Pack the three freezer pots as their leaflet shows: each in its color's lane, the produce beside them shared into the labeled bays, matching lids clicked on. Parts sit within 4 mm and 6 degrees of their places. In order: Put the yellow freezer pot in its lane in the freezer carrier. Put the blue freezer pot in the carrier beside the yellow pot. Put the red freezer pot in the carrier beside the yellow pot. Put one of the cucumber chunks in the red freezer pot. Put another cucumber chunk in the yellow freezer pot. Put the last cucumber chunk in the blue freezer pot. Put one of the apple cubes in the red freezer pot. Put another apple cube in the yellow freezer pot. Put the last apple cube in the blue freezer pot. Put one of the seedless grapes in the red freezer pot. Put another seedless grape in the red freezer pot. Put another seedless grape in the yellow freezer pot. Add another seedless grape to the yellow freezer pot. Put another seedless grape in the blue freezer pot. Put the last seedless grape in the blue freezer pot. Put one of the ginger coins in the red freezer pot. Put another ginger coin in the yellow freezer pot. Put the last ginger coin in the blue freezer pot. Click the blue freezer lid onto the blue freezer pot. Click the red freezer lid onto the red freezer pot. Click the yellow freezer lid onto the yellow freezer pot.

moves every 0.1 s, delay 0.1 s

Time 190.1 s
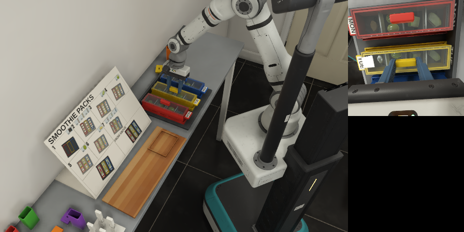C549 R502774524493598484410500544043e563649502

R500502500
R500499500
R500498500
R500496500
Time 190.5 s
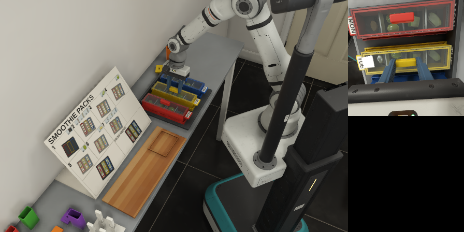C549 R502774524493598484410500544043e563649502

hold
hold
hold
R500501500
R500502500500500500514
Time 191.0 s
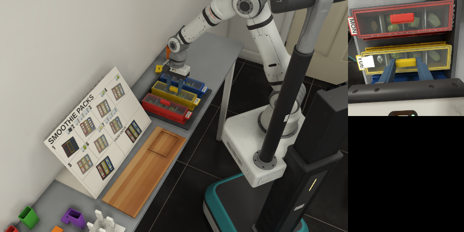C549 R502773524492598484410500544043e564648502

R500503500
hold
hold
hold
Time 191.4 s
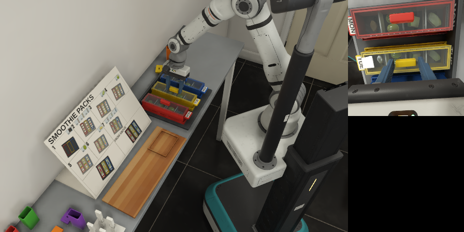C549 R502774524492598484410500544055e563649502

hold
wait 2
R500489500
R500477500501500500500
R502462499503500499500
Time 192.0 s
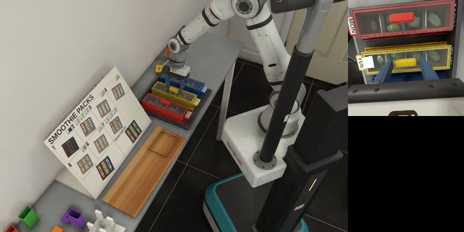C549 R502773524492598484410500544057e564648501

R505454499505500497500
R510451497507500496500
R515455495508500496500
R522469491507500496500
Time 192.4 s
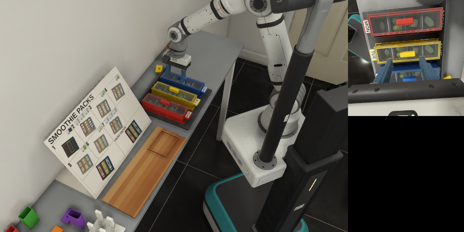C549 R504756523495599491410500544057e574642495

R526483489506500496500
R524494489504500497500
R519498491
R511500495
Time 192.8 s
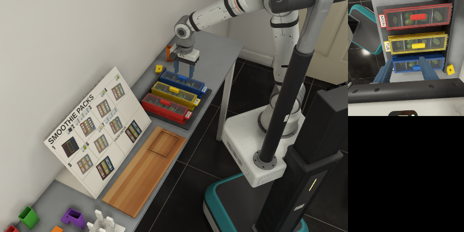C549 R514747519500600500410500544057e585637488

R504500498500500500500
R500500500
hold
hold
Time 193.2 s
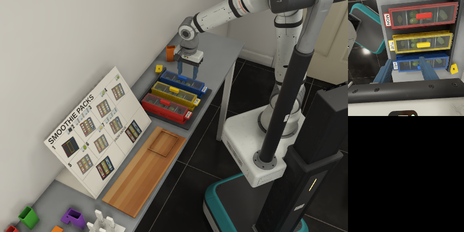C549 R516747518500600500410500544057e587637486

hold
hold
hold
hold
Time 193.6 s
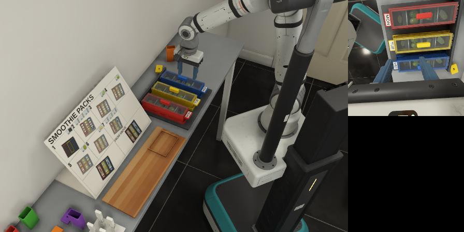C549 R516747518500600500410500544057e587637486

hold
hold
hold
hold
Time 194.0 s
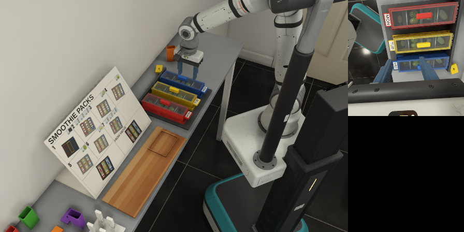C549 R516747518500600500410500544057e587637486

done
